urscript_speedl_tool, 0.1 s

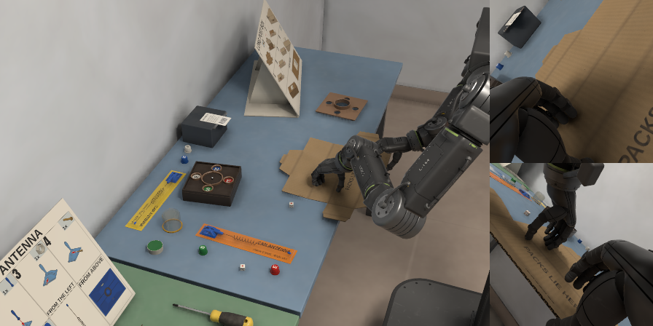R 369 1106 1464, -47 88 0, -88 -47 -1, 44, tips 13 9 104, 17 65 105, 3 66 105, -10 66 102, -23 68 92. L 222 1127 1406, 0 100 1, 75 1 -67, 47, tips 10 -9 103, 17 -68 105, 4 -69 105, -10 -70 102, -23 -72 92. Base. Camera 1920, -1 60 80, 100 3 0

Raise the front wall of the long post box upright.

speedl(in_tool([-0.042, 0.114, -0.024, 0.00, 0.00, 0.00]), a=5) # right
rq_move(164) # right
set_thumb([0.004, 0.010, 0.002]) # right
set_index([0.000, 0.000, 0.000]) # right
set_middle([0.000, 0.000, 0.000]) # right
set_ring([0.000, 0.000, 0.000]) # right
set_little([0.000, 0.000, 0.000]) # right
speedl(in_tool([0.000, 0.000, 0.000, 0.00, 0.00, 0.00]), a=5) # left
rq_move(107) # left
set_thumb([0.000, 0.000, 0.000]) # left
set_index([0.000, 0.000, 0.000]) # left
set_middle([0.000, 0.000, 0.000]) # left
set_ring([0.000, 0.000, 0.000]) # left
set_little([0.000, 0.000, 0.000]) # left
set_base([0.000, 0.000, 0.00])
